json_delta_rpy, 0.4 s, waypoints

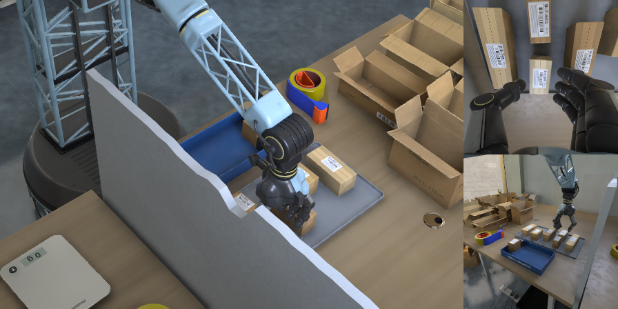R 953 -116 95, 0 1 -100, 4 100 1, 57, tips 0 -41 175, 30 39 178, 0 39 178, -30 39 178. Base. Camera 1669 -936 1448, -51 47 -72, 65 76 4

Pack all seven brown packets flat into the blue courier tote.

{"arm": {"position": {"x": -1.3, "y": -2.2, "z": -27.8}, "rotation": {"roll": 0.1, "pitch": 0.1, "yaw": -0.4}, "thumb": {"thumb_x": 0.0, "thumb_y": -0.9, "thumb_z": 0.0}, "index": {"index_x": 0.0, "index_y": -0.2, "index_z": 0.0}, "middle": {"middle_x": 0.0, "middle_y": -0.1, "middle_z": 0.0}, "ring": {"ring_x": 0.0, "ring_y": 0.2, "ring_z": 0.0}}, "base": {"forward": 0.2, "left": 0.0, "turn_left": 0.0}}
